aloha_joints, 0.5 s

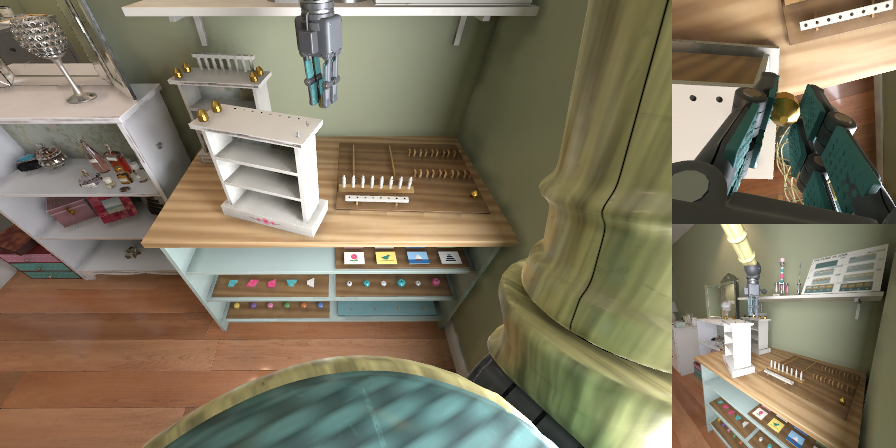R joints 160 6 0 97 -8 -64 58, 721 -274 366, -3 -3 -100, -83 -56 4, 21. Torso joints 516. Base. Camera 123 -34 614, 63 -29 -73, -42 -91 0
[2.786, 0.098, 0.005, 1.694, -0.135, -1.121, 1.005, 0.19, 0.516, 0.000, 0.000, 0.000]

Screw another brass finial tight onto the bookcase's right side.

[2.799, 0.188, 0.166, 1.743, -0.259, -1.103, 0.661, 0.15, 0.516, 0.000, 0.000, 0.000]
